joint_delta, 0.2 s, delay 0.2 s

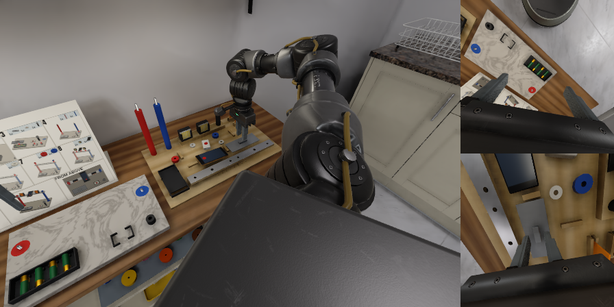R joints 109 83 -127 80 -74 7 -153, 356 -683 58, -3 2 -100, 87 -48 -4, 28. L joints 116 -4 -101 76 -84 29 169, 528 -7 285, 0 0 -100, 0 100 0, 110. Torso joints 680. Base. Head -62 45. Camera 88 -72 618, 33 -62 -71, -88 -47 0

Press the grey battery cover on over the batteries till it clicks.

R476498495506534498511500 L500499499499500500499500 B500500500 E500500
